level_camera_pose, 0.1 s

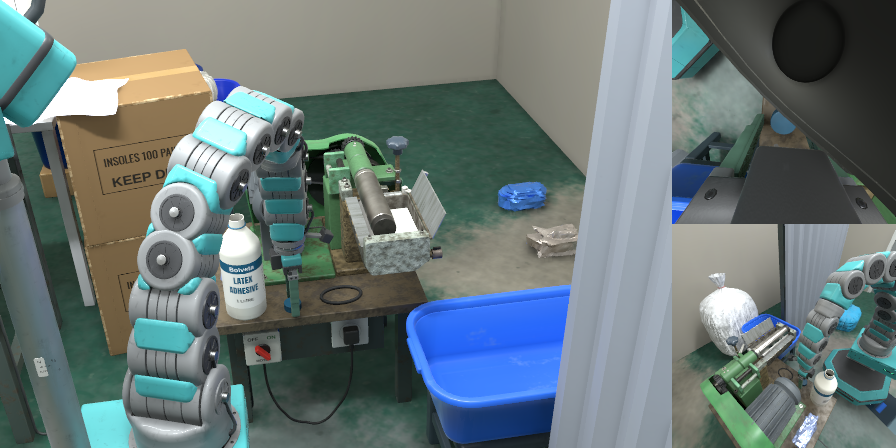R -132 1024 1391, -1 100 0, -19 0 98, 58. Camera 1401, -2 51 86, 100 4 0
R467756598499600500481500598058

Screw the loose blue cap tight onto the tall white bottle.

R467756598500600500481500598058
